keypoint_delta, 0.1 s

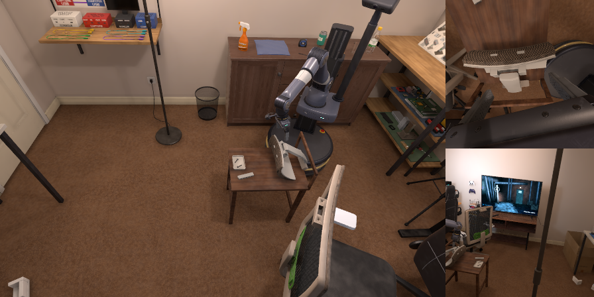R 404 1025 1079, 21 98 -2, -24 7 97, 110. Base. Camera 1783, 3 74 67, 100 -4 0

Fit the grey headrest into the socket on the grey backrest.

R497520469500501504537487510
